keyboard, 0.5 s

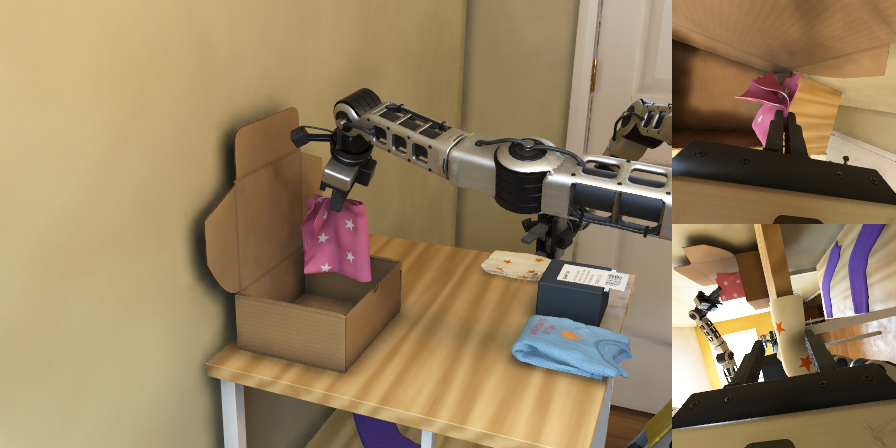R 408 647 1609, -70 17 -70, 7 98 16, 56. L 2 434 1317, -15 85 50, 38 -42 82, 4. Base. Camera 652, 0 34 94, 100 0 0

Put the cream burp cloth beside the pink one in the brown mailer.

L> a3 f36 w3 x4
